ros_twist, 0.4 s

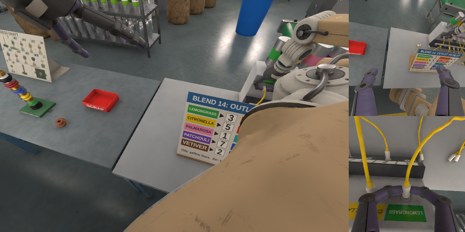R 133 -729 176, 10 -18 -98, 87 49 0, 10, tips 0 -15 129, 0 12 130. L 365 -165 502, 11 -57 -81, -83 -51 25, 126, tips 0 75 146, 0 -74 147. Base. Head -45 52. Camera 67 -56 647, 43 -43 -79, -71 -71 0

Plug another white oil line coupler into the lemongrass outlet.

right_twist: {linear: {x: 0.013, y: -0.023, z: 0.000}, angular: {x: 0.00, y: 0.00, z: 0.00}}
right_gripper: {position: 0.000}
right_thumb: {thumb_x: 0.000, thumb_y: 0.018, thumb_z: -0.013}
right_index: {index_x: 0.000, index_y: -0.025, index_z: -0.024}
left_twist: {linear: {x: 0.000, y: 0.001, z: 0.000}, angular: {x: 0.00, y: 0.00, z: 0.00}}
left_gripper: {position: 0.126}
left_thumb: {thumb_x: 0.000, thumb_y: 0.000, thumb_z: 0.000}
left_index: {index_x: 0.000, index_y: 0.000, index_z: 0.000}
cmd_vel: {linear: {x: 0.000, y: 0.000}, angular: {z: 0.000}}
head: {pan: 0.00, tilt: 0.00}
